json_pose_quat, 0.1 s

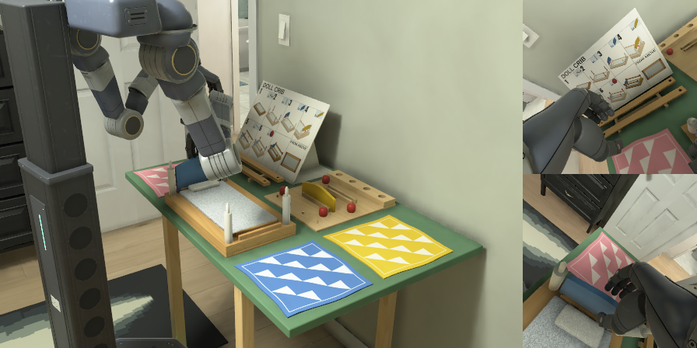R 389 112 128, -4 -3 -100, 12 99 -3, 38, tips 15 20 125, 21 73 125, 4 73 126, -13 74 122, -27 75 109. L 529 212 272, 0 0 -100, -98 18 0, 40, tips 15 -19 124, 21 -75 125, 4 -74 125, -12 -75 122, -28 -77 109. Base. Camera -607 -1195 783, 64 66 -40, 71 -70 0
{"right": {"position": [0.389, 0.112, 0.128], "rotation": [0.017, -0.062, -0.998, 0.016], "gripper": 0.038, "thumb": [0.015, 0.020, 0.125], "index": [0.021, 0.073, 0.125], "middle": [0.004, 0.073, 0.126], "ring": [-0.013, 0.074, 0.122], "little": [-0.027, 0.075, 0.109]}, "left": {"position": [0.529, 0.212, 0.272], "rotation": [0.001, 0.642, -0.767, 0.000], "gripper": 0.040, "thumb": [0.015, -0.019, 0.124], "index": [0.021, -0.075, 0.125], "middle": [0.004, -0.074, 0.125], "ring": [-0.012, -0.075, 0.122], "little": [-0.028, -0.077, 0.109]}, "base": [0.000, 0.000, 0.000]}

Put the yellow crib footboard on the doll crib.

{"right": {"position": [0.390, 0.112, 0.140], "rotation": [0.014, -0.065, -0.998, 0.011], "thumb": [0.015, 0.019, 0.125], "little": [-0.027, 0.076, 0.109]}, "left": {"position": [0.529, 0.211, 0.272], "index": [0.021, -0.074, 0.125], "middle": [0.004, -0.075, 0.125], "little": [-0.027, -0.077, 0.109]}}
